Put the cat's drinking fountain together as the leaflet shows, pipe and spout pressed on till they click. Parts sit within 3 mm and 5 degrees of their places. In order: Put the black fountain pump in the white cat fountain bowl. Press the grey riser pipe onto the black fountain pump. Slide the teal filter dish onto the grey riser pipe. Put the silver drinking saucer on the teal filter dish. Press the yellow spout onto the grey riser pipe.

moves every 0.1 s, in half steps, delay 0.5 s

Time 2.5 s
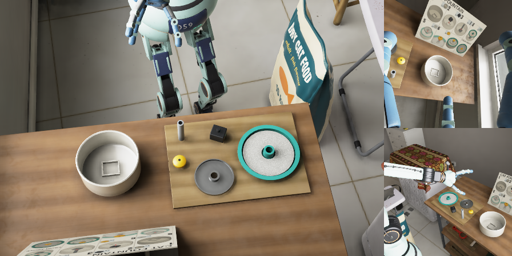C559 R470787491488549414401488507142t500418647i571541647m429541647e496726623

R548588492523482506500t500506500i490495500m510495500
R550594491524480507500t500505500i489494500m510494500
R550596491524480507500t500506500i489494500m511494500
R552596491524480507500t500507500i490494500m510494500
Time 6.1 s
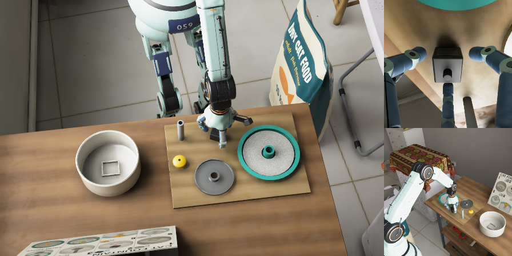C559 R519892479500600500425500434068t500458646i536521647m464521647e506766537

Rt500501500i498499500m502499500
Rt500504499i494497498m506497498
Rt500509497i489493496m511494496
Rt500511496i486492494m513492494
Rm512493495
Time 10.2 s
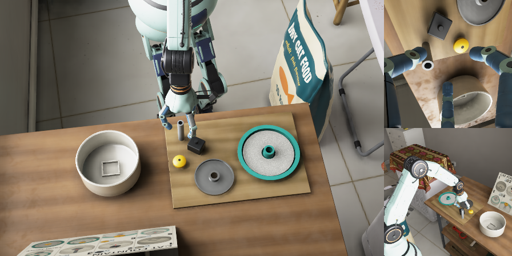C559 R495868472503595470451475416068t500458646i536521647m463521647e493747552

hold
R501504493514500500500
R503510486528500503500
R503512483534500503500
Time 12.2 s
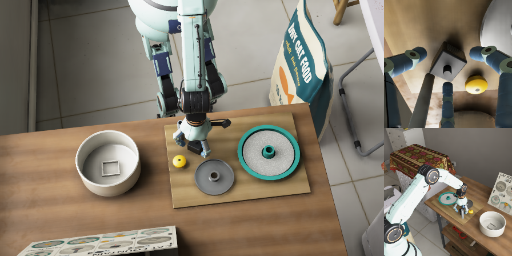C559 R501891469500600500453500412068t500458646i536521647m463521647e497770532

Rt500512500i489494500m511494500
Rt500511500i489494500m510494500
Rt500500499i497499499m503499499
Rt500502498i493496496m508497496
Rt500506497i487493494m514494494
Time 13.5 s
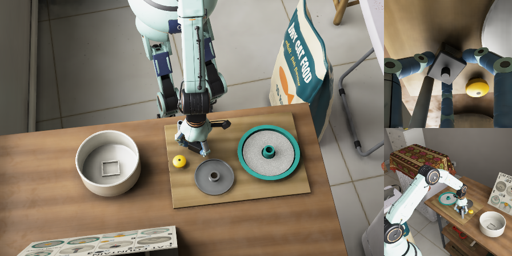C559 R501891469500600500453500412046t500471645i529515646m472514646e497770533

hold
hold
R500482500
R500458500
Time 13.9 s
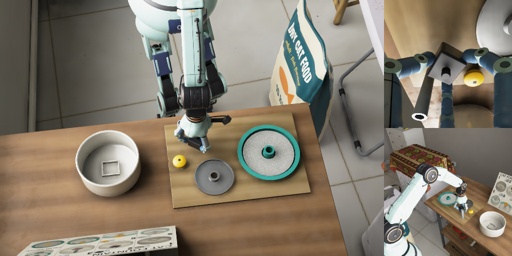C559 R501883469500600500453500412046t500471645i529515646m472514646e496765535

R500432500
R494418497
R465428490500492500500
R431452481501484499500
R407478474501478499500
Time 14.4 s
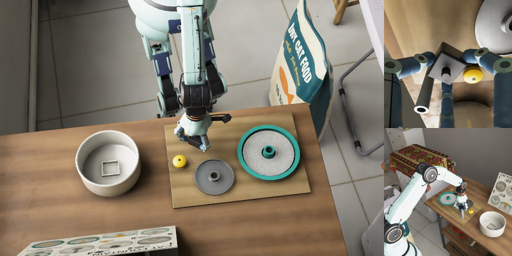C559 R501880469500600500453500412046t500471645i529515646m472514646e496763537

R396494471500476500500
R394500469500474500500
R397500472500474500500
R396500471500474500500
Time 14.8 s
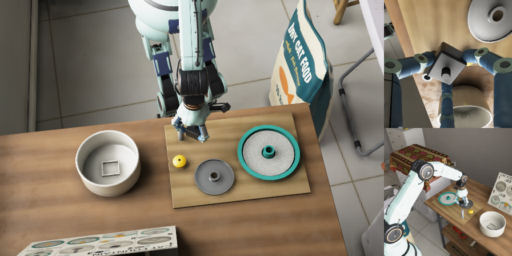C559 R496865468500600500457500410046t500471645i529515646m472514646e492757541

R393500471500474500500
R396502471499474501500
R397504472499474501500i486496496m514496496
R404512474500474500500
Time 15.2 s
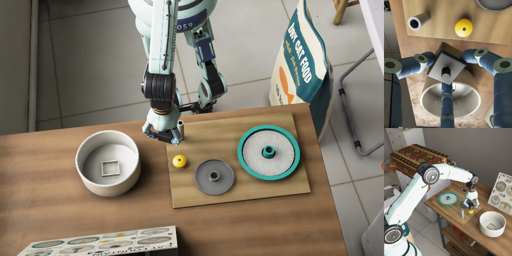C559 R473863461501600501475501403046t500471645i529515646m472514646e482763537

R415524477500476500500
R444534485499482501500
R475536494499488501500
R494520497
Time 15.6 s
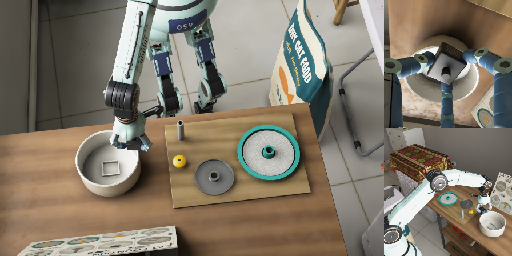C559 R450863454501600501495501400046t500471645i529515646m472514646e470773532

R499506499
hold
hold
R501518501499500501500
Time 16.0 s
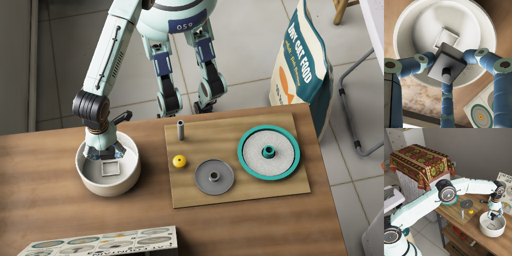C559 R435869450501600501511501401046t500472645i529516646m472515646e462785528

R503540503
R501560504499500501500
R500570503
R500562500
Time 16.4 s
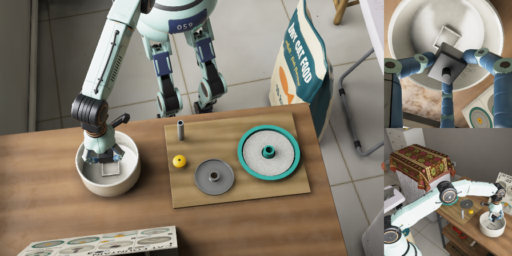C559 R434871450501600501512501401046t500472645i529516646m472515646e462785528

R500548500
R500532500
R500518500
R500514500
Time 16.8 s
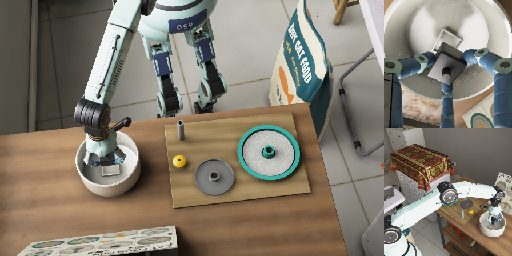C559 R434881451500600500512500401046t500472645i529516646m472515646e462789526

R500514500
hold
R500502500
hold
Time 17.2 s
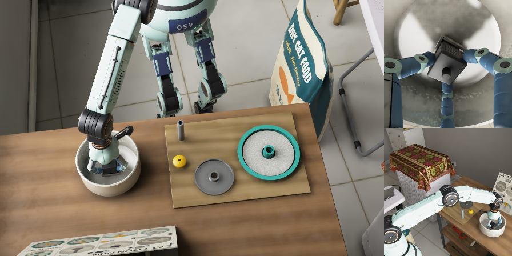C559 R434891451500600500512500401046t500472645i529516646m472515646e461794525

hold
Rt500503499i492498498m508498498
Rt500499500i499500500m501500500
R500500500t500498500i502501500m498501500
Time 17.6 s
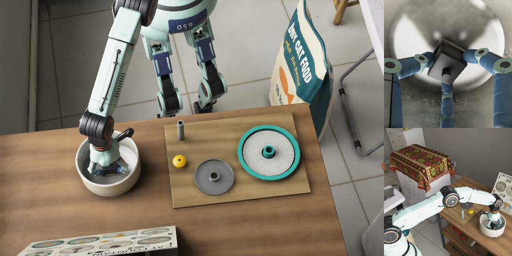C559 R434893451500600500512500401047t500471645i529516646m471515646e461795525

Rt500496500i503502500m497502500
Rt500490501i507505500m492505500
Rt500490501i507505500m493505500
Rt500492501i504503500m495504500
Rm499502500
Rm500501500
Rt500499500
R500492500
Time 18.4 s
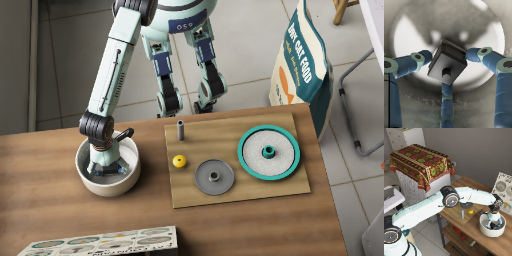C559 R434893451500600500512500401063t500462646i535520646m465519647e461795525

R500478500
R500456500
R500436500
R513426507497502500500
R535430521494504500500
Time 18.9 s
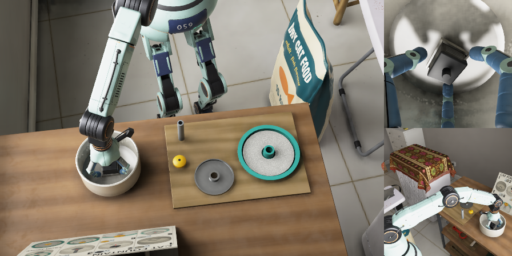C559 R434893451500600500512500401067t500459646i536521646m464521646e461794525

R559446534489510500500
R576472543480516500500
R584486549477518500500
R584490552477520497500
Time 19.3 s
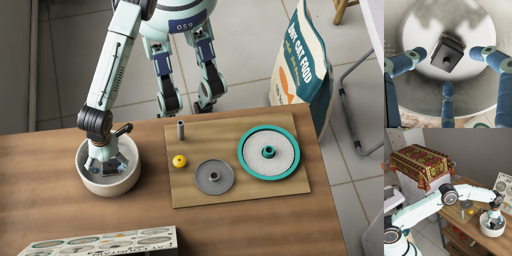C559 R434881451500600499512499401068t500458646i536521646m464521646e463785528

R586490553476520496500
R586490553476520496500
R584488552479520496500
R583488550483518494500
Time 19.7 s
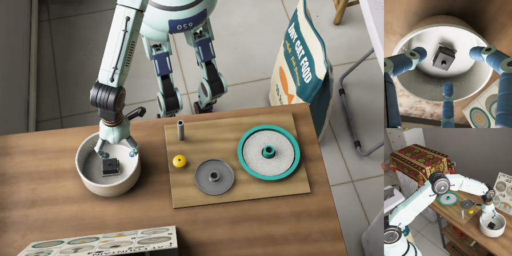C559 R448872458499599487503487401068t500458646i536521646m464521646e473762538

R580486547489518491500
R575484542496516490500
R561484533501512490500
R544486524501508493500
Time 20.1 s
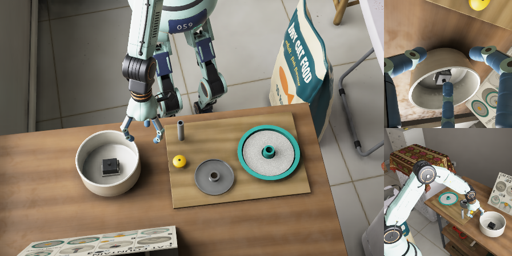C559 R467870470498595469487469406068t500458646i536521646m464521646e483748550

R527492513500504494500
hold
hold
hold
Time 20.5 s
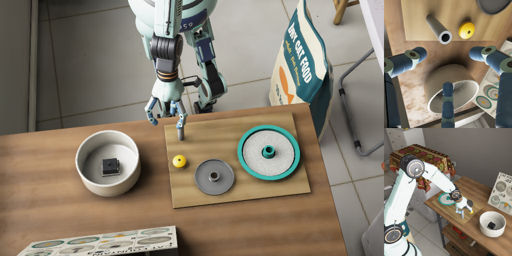C559 R484866480499593462473463411068t500458646i536521646m464521646e490741559

hold
R501506493514500500500t500511500i490494500m510494500
R500514486530500502500
R499518482537500500500t500510500i490495500m510495500
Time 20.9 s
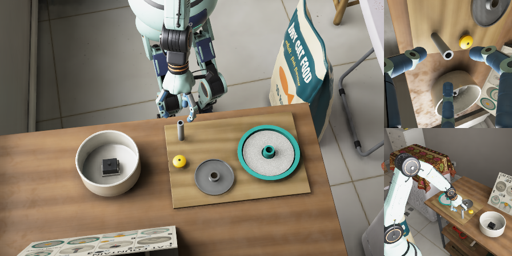C559 R489865482501593462469464412068t500458646i536521646m464521646e491740561

R499518482537500500500t500503500i496498499m505497499
R500520486534500500500t500502500i498499500m502499500
R500522489528500500500t500503500i495497499m505497499
R500532492517500500500t500499500i501500500m499500500
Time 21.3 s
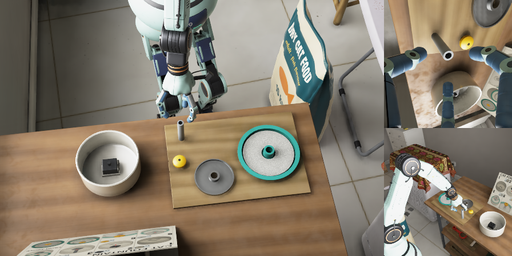C559 R489866481501595469470471409058t500464646i532518646m468518647e491743557

R499542496t500504499i495497499m505497499
R499538499t500500501i501501501m498501501
R500530500
Rt500498501
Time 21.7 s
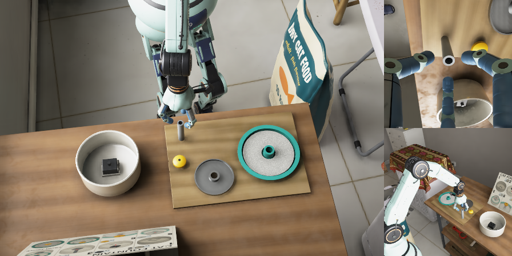C559 R489870479500600495470496405043t500470646i526515646m475515646e491752546

R500504500t500499500
hold
hold
Rt500507500i495497500m506497500
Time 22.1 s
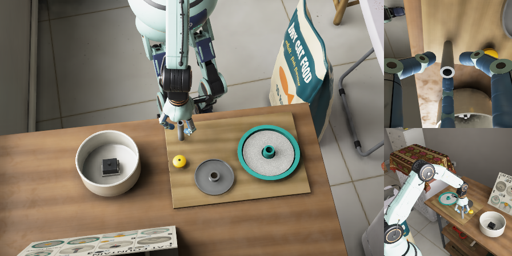C559 R489878478500600500469500405039t500472646i523513646m477513646e491758541

Rt500513500i490494500m511494500
Rt500513500i489494500m511494500
Rt500509500i490494500m511494500
Rt500508496i490494495m510494495
Rt500517491i480488487m521488487
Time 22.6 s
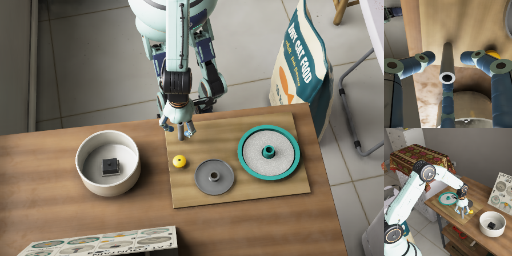C559 R489879478500600500470500405040t500472647i524514647m476514647e491758541

R500498500t500522487i474485480m527485480
R500484500i474485481m526485480
R500470500t500522487i473484480m528484479
R500462500t500523486i473484479m528484478
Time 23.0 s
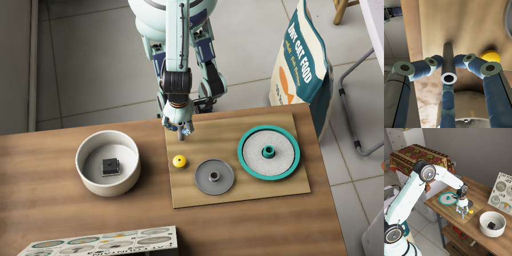C559 R489879478500600500470500405016t500484647i514508647m486508648e491758541

R500462500
R500476500i473483479
R500494500
hold
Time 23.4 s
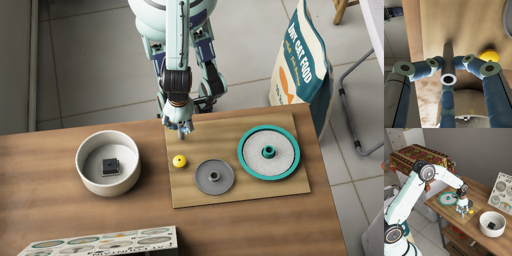C559 R489876478500600500470500405013t500486646i512508646m487507646e491756542

Rm529484478
R499498499
R486488494
R469478486
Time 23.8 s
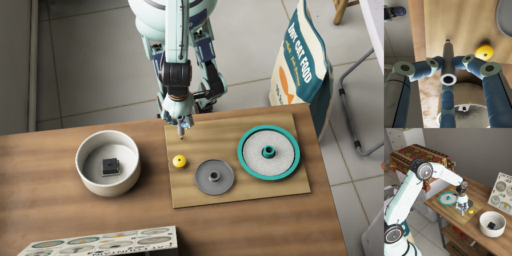C559 R489871478500600500470500405013t500486646i513508646m487507646e491754545

R449466474
R434460467
R421460463
R413466460
R410476457500500503500
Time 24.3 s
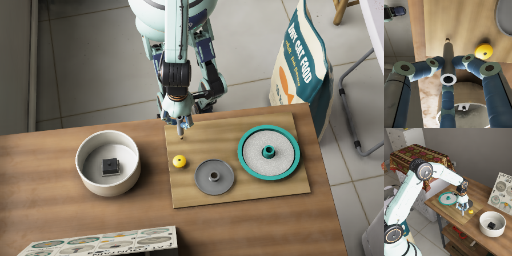C559 R487869477500600500469500405013t500486646i513508646m487507646e489753545

R408482455
R406490455499500501500
R406498455
R411502458
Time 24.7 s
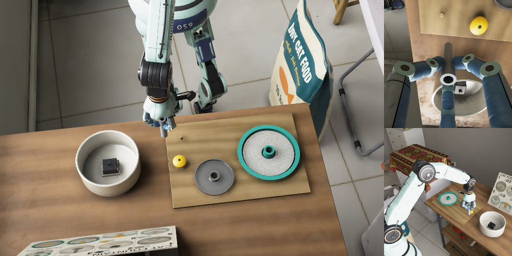C559 R471860469501600500470500405013t500486646i513507646m487507646e482756542

R420504461
R441508471
R463510483
R483506491
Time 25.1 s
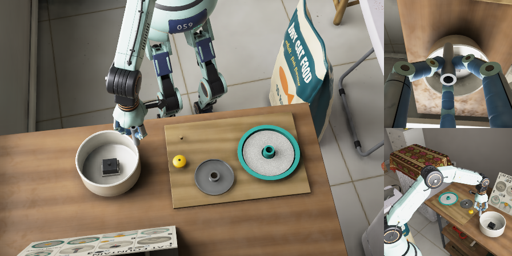C559 R451857459500600500469500405013t500486646i513508646m487507646e471766536

hold
hold
hold
R501516501499500501500
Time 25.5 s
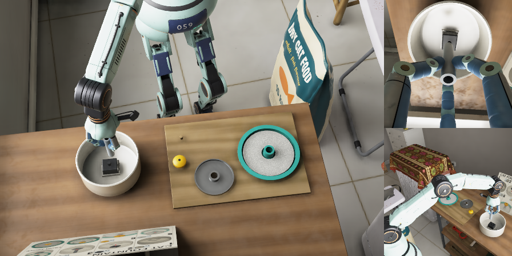C559 R435858452500600500469500405013t500486646i513508646m487507646e464777531

R501532501
R501540501
R501542501
R500532500
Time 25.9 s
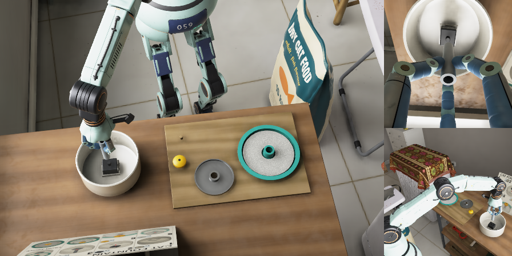C559 R434858451499600500469500405013t500486646i513508646m487507646e463778531

R500520500
R500516500
R500516500
R500518500
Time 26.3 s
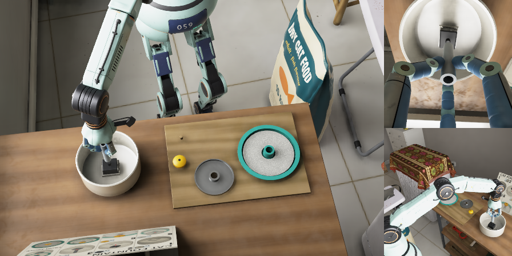C559 R434865451499600499469499405013t500486646i513508646m487507646e463780530

R500520500
R501522501
R501530501
Rt500524485i472482478m530483477
